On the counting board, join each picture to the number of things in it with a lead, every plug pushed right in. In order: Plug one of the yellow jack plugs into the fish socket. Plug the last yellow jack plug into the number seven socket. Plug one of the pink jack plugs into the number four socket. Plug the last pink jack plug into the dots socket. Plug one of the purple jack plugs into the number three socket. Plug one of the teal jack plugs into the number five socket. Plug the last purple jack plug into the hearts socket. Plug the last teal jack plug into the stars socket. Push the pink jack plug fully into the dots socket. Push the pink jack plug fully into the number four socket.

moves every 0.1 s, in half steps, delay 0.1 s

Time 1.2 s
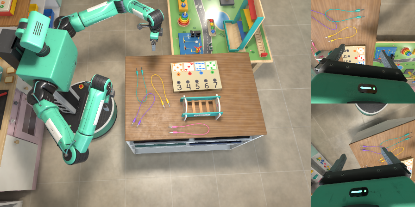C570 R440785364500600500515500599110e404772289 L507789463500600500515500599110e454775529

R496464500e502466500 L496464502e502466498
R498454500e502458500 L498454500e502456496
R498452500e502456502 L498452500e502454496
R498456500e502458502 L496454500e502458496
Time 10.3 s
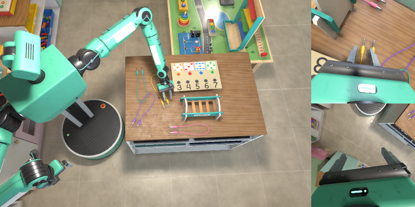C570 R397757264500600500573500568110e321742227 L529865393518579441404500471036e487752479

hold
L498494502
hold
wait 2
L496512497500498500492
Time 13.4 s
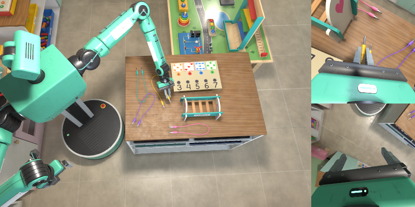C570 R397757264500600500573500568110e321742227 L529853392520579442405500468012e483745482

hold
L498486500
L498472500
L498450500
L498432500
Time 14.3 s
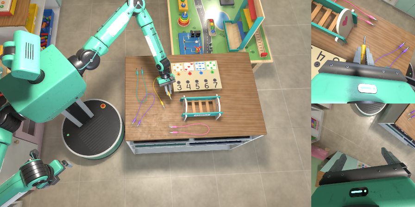C570 R397757264500600500573500568110e321742227 L529835392520579442405500468012e477736487

L496486499
hold
hold
hold
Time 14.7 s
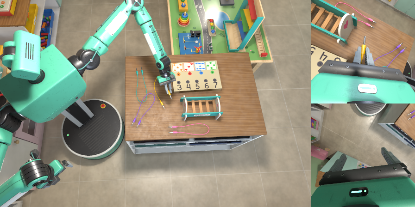C570 R397757264500600500573500568110e321742227 L529833392520579442405500468012e476735487

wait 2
L494482501504502501500
L493466507510506503500
L507458533525518506500
L528460561541530510500
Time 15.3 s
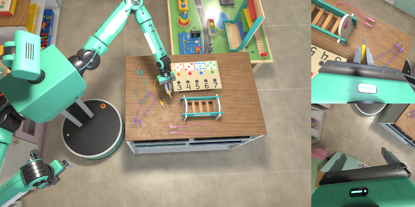C570 R397757264500600500573500568110e321742227 L529829394516582446404500472012e474733488

L558476577553536510500
L585496581560540506500
L600512581562540503500
L604518581563540497500
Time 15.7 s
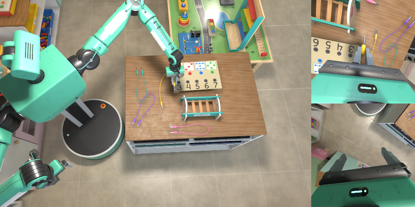C570 R397757264500600500573500568110e321742227 L543825410500598479400500499012e483742482

L604522579564540491500
L604526579565542485500
L606530578563542481500
L607534574562542477500
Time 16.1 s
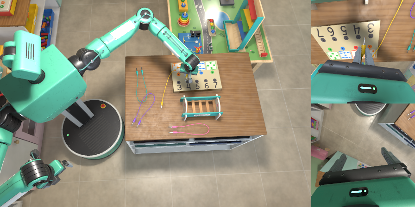C570 R397757264500600500573500568110e321742227 L566831427507597524404500529012e493759472

L605540572559542470500
L600544567555542467500e517544466
L583550554547538468500
L563550539538532471500
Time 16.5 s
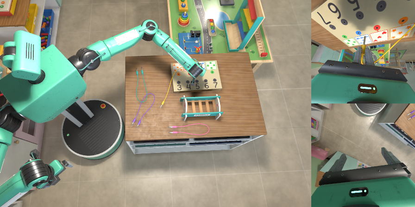C570 R397757264500600500573500568110e321743227 L588840442536576554417500556012e497770465

L533544523523522481500
L511532506510512489500
L500516500
hold
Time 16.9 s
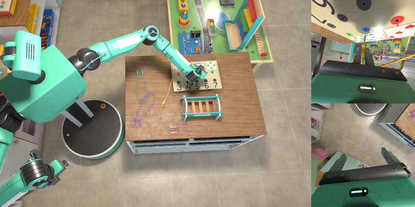C570 R397756264500600500573500568110e321742227 L595849446552562559425500566012e498774462

hold
hold
L498498500502500500500
L496504499
L496514497502500498500
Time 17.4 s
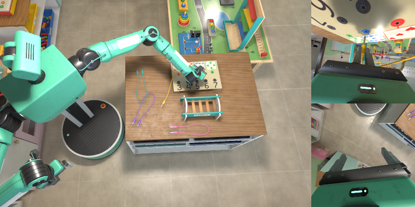C570 R397757264500600500573500568110e321742227 L595850446552562559425500566012e498775462

L496520499503500496500
L496518499
L496516499
L496518501
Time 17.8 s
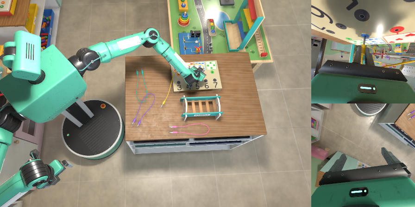C570 R397757264500600500573500568110e321742227 L595854446553560560425500566012e498777460

L496524499
L498526500
L498528500
L496528499
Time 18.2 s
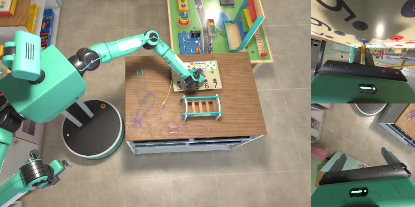C570 R396757263500600500573500568110e321742227 L595859446553559560425500566012e498781458

L498526500
L498520500
L498512500
L498502500
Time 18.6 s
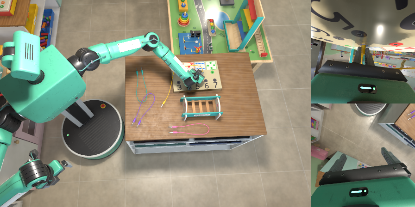C570 R396757263500600500573500568110e321742227 L595861446554559561425500566012e498782457

L498496500
hold
hold
hold
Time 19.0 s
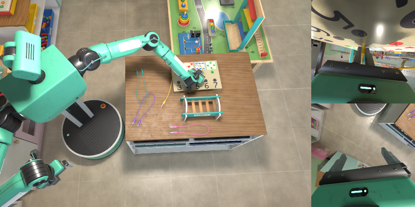C570 R397757264500600500573500568110e321742227 L595861446553560560425500566012e498781458

hold
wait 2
L496494497
hold
hold
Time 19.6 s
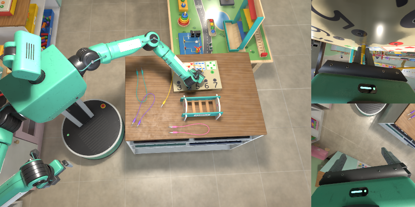C570 R397756264500600500573500568110e321742227 L595861446553560560425500566012e498781458

hold
L496494497500500500516
hold
R496500499
hold
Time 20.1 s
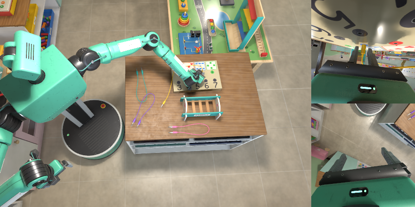C570 R397757263500600500573500568110e321743227 L595861445553560560425500566028e498781458

L494490499
L489474492
L475450478491498505508
L455426463479498517500
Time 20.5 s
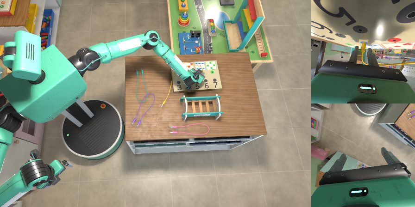C570 R397757264500600500573500568110e321743227 L592856443552562559425500566036e498778461

L431422448467496530500
L409436430456494538500
L391456418447494545500
L383472415443494548500
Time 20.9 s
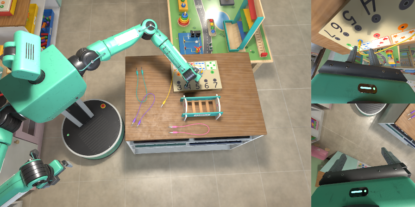C570 R397757264500600500573500568110e321743227 L574843429531588537423500564036e494763470

L379484414443492548500
L375492411441492548500
L374504409439494548500
L377516412439492546500
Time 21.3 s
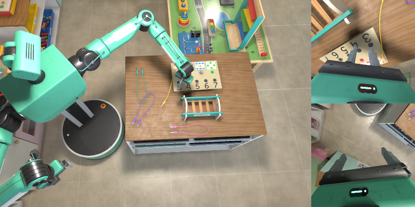C570 R397757264500600500573500568110e321743227 L548842410497600495420500560036e490754476

L383534417441492544500
L392552422441494544500
L414568437444494538500
L443580460453492532500
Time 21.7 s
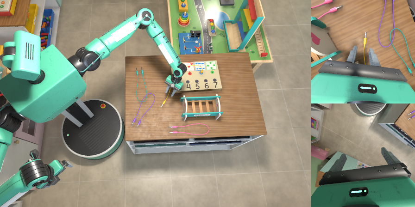C570 R397757263500600500573500568110e321743227 L526852393469584455418500557036e490755476

L469572479466494523500
L485552492480498513500
L494528499491500505500
hold
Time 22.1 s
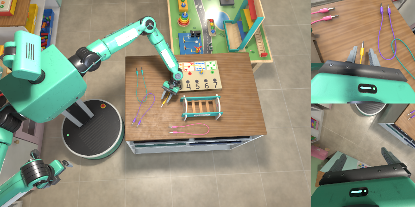C570 R397757264500600500573500568110e321743227 L523864390461571441416500555036e492765472

hold
L498498500
hold
hold
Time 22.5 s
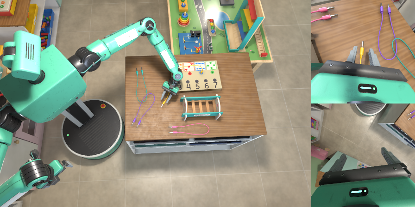C570 R397757264500600500573500568110e321743227 L523865390461571441416500555036e492766472

hold
L498498502
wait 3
L496510497500498500492
L495520495
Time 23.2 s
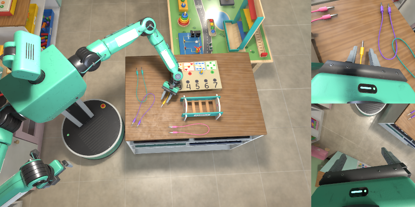C570 R397757264500600500573500568110e321743227 L523866390462571441416500554032e492766472

L494528497498498500500e508518485
L496528499e508518485
L498520498
L496514499
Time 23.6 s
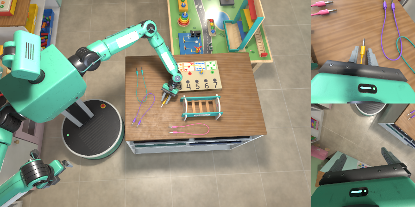C570 R397757264500600500573500568110e321742227 L522872390462570440416500554028e493770470

hold
hold
L498498500500498500472
L498498500
